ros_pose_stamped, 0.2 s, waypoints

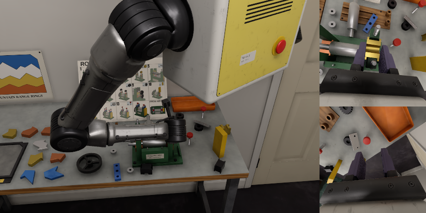R 369 -299 188, 0 0 -100, 48 -88 0, 35. L 219 11 148, 67 -40 -62, -52 -86 0, 29. Base. Camera -422 521 830, 66 -48 -57, -59 -81 -1
right_pose: {position: {x: 0.3689, y: -0.2991, z: 0.1883}, orientation: {x: -0.969, y: -0.245, z: 0.001, w: 0.001}}
right_gripper: {position: 0.0347}
left_pose: {position: {x: 0.2189, y: 0.0113, z: 0.1485}, orientation: {x: 0.868, y: -0.242, z: 0.417, w: 0.116}}
left_gripper: {position: 0.0287}
base: {forward: 0.0000, left: 0.0000, turn_left: 0.000}

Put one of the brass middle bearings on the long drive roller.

right_pose: {position: {x: 0.3693, y: -0.2994, z: 0.1884}, orientation: {x: -0.969, y: -0.245, z: 0.001, w: 0.001}}
left_pose: {position: {x: 0.2190, y: 0.0114, z: 0.1250}, orientation: {x: 0.868, y: -0.242, z: 0.417, w: 0.117}}
left_gripper: {position: 0.0000}
base: {forward: 0.0000, left: -0.0002, turn_left: 0.000}
